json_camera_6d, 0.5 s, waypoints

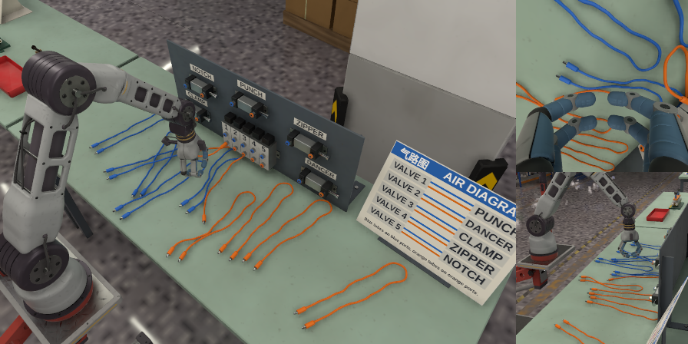R -200 -6 1332, 12 68 72, 23 -73 64, 14, tips 18 -15 130, 18 15 131, -18 15 131, -18 -15 130. Base. Camera 1089, -2 -67 -74
{"arm": {"position": [-0.200, -0.006, 1.332], "rotation": [-0.966, -0.088, 0.243, 0.229, -0.729, 0.645], "gripper": 0.014, "thumb": [0.018, -0.015, 0.130], "index": [0.018, 0.015, 0.131], "middle": [-0.018, 0.015, 0.131], "ring": [-0.018, -0.015, 0.130]}, "base": [0.000, 0.000, 0.000]}

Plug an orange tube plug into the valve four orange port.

{"arm": {"position": [-0.213, 0.092, 1.229], "rotation": [-0.311, -0.637, 0.706, 0.949, -0.244, 0.198], "gripper": 0.015, "thumb": [0.018, -0.015, 0.130], "index": [0.018, 0.015, 0.130], "middle": [-0.018, 0.015, 0.131], "ring": [-0.018, -0.015, 0.130]}, "base": [0.000, 0.000, 0.000]}
